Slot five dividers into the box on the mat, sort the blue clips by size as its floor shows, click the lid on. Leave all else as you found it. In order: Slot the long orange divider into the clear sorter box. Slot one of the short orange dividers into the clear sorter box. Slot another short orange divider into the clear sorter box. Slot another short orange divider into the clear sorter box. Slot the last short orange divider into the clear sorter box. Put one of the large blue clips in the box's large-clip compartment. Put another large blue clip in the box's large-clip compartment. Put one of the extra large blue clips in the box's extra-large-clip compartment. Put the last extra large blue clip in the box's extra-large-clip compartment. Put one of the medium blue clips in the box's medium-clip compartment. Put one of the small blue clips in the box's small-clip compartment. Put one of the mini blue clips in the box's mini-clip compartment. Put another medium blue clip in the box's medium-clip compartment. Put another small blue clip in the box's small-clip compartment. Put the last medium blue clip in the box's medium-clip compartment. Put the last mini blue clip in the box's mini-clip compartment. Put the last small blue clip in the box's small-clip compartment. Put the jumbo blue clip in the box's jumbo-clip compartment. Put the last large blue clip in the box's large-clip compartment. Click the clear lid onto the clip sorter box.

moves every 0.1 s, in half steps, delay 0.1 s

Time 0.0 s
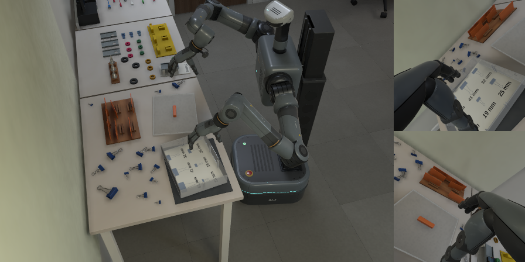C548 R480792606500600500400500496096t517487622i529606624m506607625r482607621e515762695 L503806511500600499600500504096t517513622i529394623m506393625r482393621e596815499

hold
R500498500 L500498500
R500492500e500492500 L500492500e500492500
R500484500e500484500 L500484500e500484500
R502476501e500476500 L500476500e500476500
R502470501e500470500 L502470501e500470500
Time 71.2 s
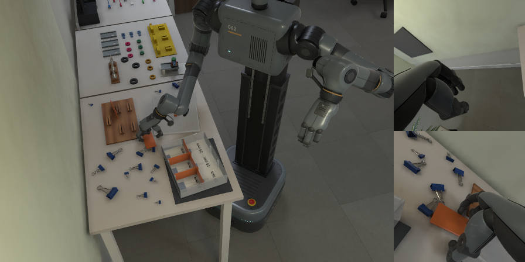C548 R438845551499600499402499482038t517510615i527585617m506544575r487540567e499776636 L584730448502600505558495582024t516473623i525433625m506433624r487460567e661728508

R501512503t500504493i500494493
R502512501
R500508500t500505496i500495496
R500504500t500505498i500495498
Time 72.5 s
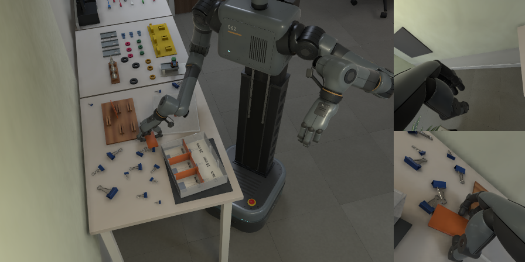C548 R438847551500600500402500482026t517517608i527575609m506544570r487540562e499777636 L583730448502600505558495582024t516473623i525433625m506433624r487460567e661728508

Rm500500497r500501498
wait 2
R500496500
R500490500
R498484499
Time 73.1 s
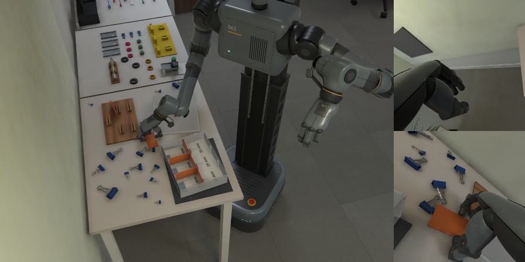C548 R439846551500600500402500482025t517518608i527575609m506544568r487541561e499777636 L583730448502600505558495582024t516473623i525433625m506433624r487460567e661728508

R500480500t501505499i500494498m500500499r500500498
R499474502t501506499m500500498
R499468502
R500466500t501507499i499493498m500500497r500501498
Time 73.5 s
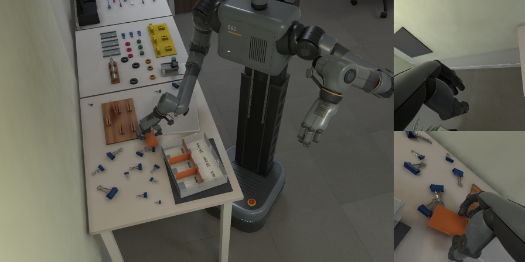C548 R439842551500600500402500482025t517518608i527575609m506544567r487541560e499776637 L583730448502600505558495582024t516473623i525433625m506433624r487460567e661728508

R500468500
R500480500
Rm500501499r500501498
hold
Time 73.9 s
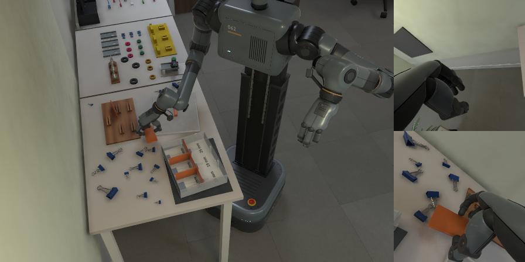C548 R439836551500600500402500482025t517518608i527575609m506544565r487542558e499776638 L583730448502600505558495582024t516473623i525433625m506433624r487460567e661728508

hold
R498484499
R498466499e493496506
R500454500e492494507
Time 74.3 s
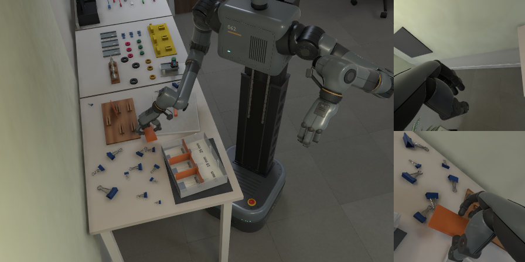C548 R438833551500600500402500482026t517518608i527575609m506545564r486543556e499775638 L583730448502600505558495582024t516473623i525433625m506433624r487460567e661728508

R500450500e495496506
R503448497499500502500e498498504
R507446494498500505500e500498504
R512450488495500511500
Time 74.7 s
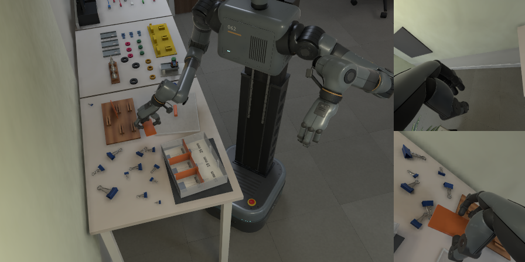C548 R439821550498600499402498481026t517518608i527575609m506545564r486543556e498775640 L583730448502600505558495582024t516473623i525433625m506433624r487460567e661728508

R519456482493498516500
R525466478492496518500
R527476475489496519500
R528484473488496521500
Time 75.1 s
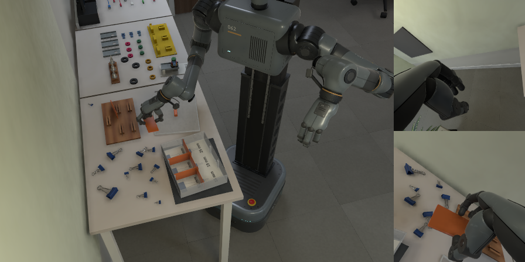C548 R444813545485599492403484480026t517518608i527575609m506545564r486543556e501774641 L583730448502600505558495582024t516473623i525433625m506433624r487460567e661728508

R529490476488496521500 L497500501
R529490476488496521500 L483508508
R527490475487496523500 L467516516502502501500
R527490475487494523500 L443526525503504499500
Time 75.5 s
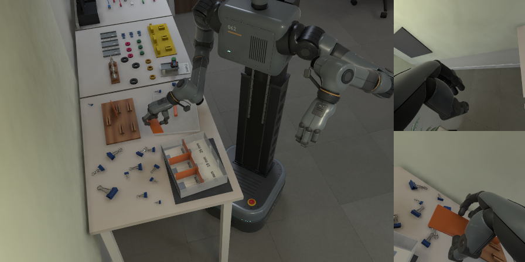C548 R449811540469594483408466480026t517518608i527575609m506545564r486543556e505774642 L580731450502600505558494581024t516473623i525433625m506433624r487460567e661727507

R527492475488494521500e497498503 L424534532503506499500
R527492475488494521500 L415538536504506502500
R527492475488494521500 L413540537504506502500
R527490475488494521500 L412540539504508502500
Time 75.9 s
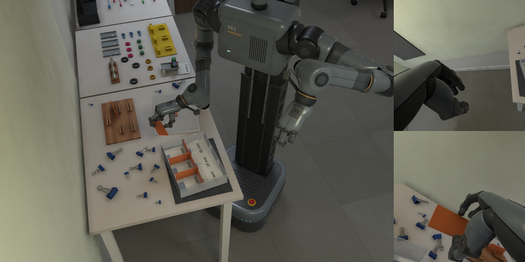C548 R455808534455586474416450480026t517518608i527575609m506545564r486543556e504774641 L563740457503600508562492578024t516473623i525433625m506433624r487460567e658719501

R527490475489492519500 L421540534504506502500e463488455
R520494480491494516500 L437532527504504502500e439592450
R513496486492496512500 L451522522502504501500e430622460
R512496488494496508500 L459518519502504501500e448570474
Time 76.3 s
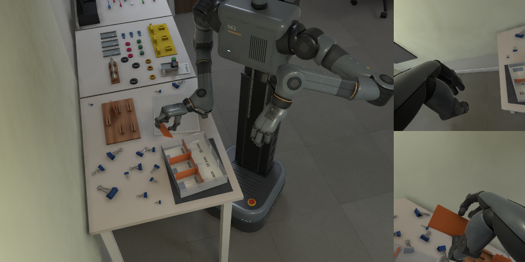C548 R459807530447578466423439481026t517518608i527575609m506545564r486543556e503774640 L550746463503599511564490576024t516473623i525433625m506433624r487460567e651723494

R511496490496496509500 L463516518502504501500
R513496491495496511500 L459520523
R520494485492494514500 L440528530503504499500
R524492476489494519500 L422536533504506500500
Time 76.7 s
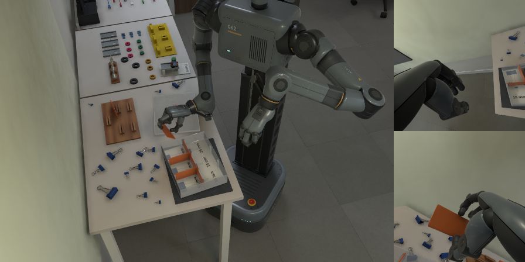C548 R462805527442571460430431481026t517518608i527575609m506545564r486543556e501775639 L539752468504599512566488574024t516473623i525433625m506433624r487460567e639733486

R524492471488492521500 L414540535504506500500
R526492472490492522500 L413542537504506500500
R526492477490492522500 L416540541504506502500
R526492477488490521500 L417540542504506502500
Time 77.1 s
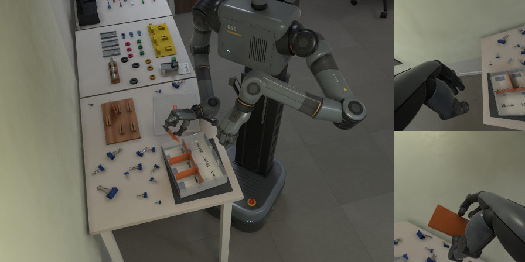C548 R467803521433557452443419484026t517518608i527575609m506545564r486543556e498777634 L520761476505599515569486571024t516473623i525433625m506433624r487460567e621739480

R526490477488490521500 L418540540504506502500
R525492474491490520500 L422538537504506502500
R525492474491492520500 L429536536
R525492474490492522500 L438532535502502501500
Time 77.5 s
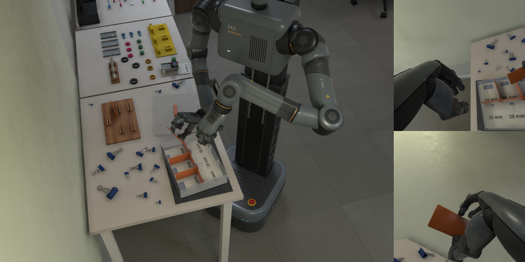C548 R473801515429542443457410487026t517518608i527575609m506545564r486543556e495779628 L504769484506598517572484568024t516473623i525433625m506433624r487460567e605744479

R525490474490490522500 L447528535
R525490474490490522500 L453526536
R527492475492490523500 L456526533500500500500
R524492476493490521500t502507498m500500499 L460524530
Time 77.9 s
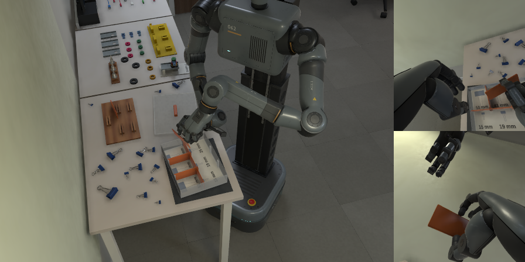C548 R478798510427527437472404491026t517518608i527575609m506545564r486543556e493780623 L494775491506598518572484567024t516473623i525433625m506433624r487460567e596747480

R518494480493492516500 L466520526
R513496486495494511500 L476514520
R508498493 L489506510
L496504500
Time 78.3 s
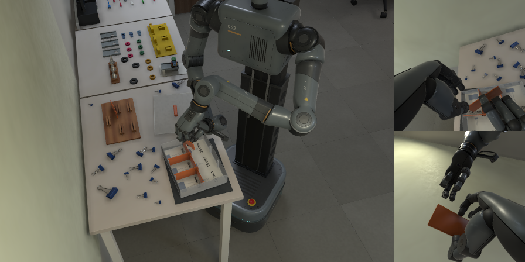C548 R482796507428516432483402495026t518518608i527575609m506545563r486543556e491781617 L488779496506598518572483567024t516473623i525433625m506433624r487460567e588749482

R495502496502500501500
hold
R495502498500500500500 L497500497
hold
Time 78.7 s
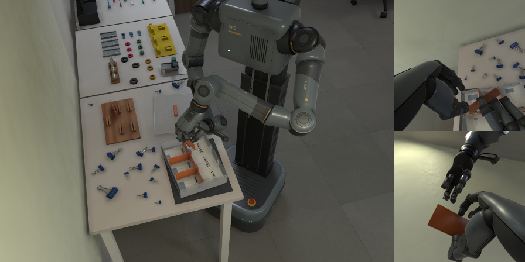C548 R482796506429516432484401494026t518518608i527575609m506545563r486543556e491781617 L488779496506598518572484567024t516473623i525433625m506433624r487460567e588749482

L495500496
L494502495
L494502495
hold
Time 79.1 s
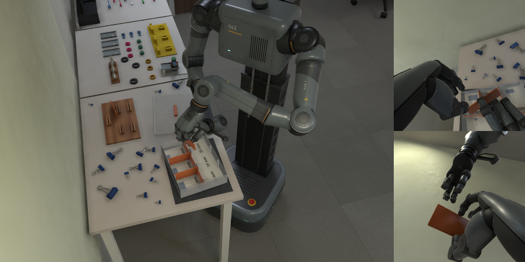C548 R482796506429516432484401495026t518518608i527575609m506545563r486543556e491781617 L487779496506598518572484567024t516473623i525433625m506433624r487460567e587749482

hold
L501516498
L505528498
L507536499501498498500
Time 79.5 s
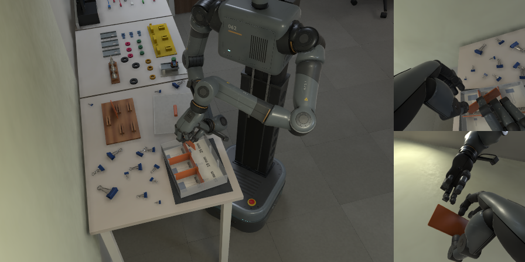C548 R482796506429516432484401495026t518518608i527575609m506545563r486543556e491781617 L488781496506598518572484567024t516473623i525433625m506433624r487460567e589750483

L506536501
L506534501500498500500
L504532500500498500500
L500528500
